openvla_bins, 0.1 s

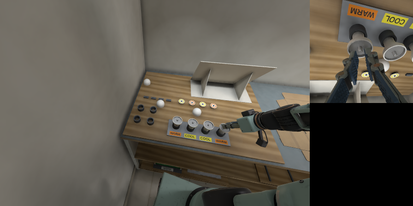R 379 117 655, -14 26 95, -95 24 -21, 16. Base. Camera 693, 0 -64 -77

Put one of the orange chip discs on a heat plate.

129 119 133 123 132 132 99 128 128 128
